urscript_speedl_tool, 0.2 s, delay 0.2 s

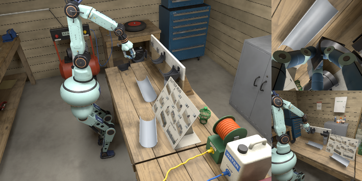R -79 750 1517, 29 95 11, 86 -31 41, 0, tips 0 -9 145, 4 5 146, -5 5 146. Base. Camera 1068, -4 58 81, 100 6 0

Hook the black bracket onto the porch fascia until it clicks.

speedl(in_tool([0.181, 0.152, -0.004, -0.03, -0.05, 0.19]), a=5)
rq_move(163)
set_thumb([0.000, 0.000, 0.000])
set_index([0.000, 0.000, 0.000])
set_middle([0.000, 0.000, 0.000])
set_base([0.000, 0.000, 0.00])
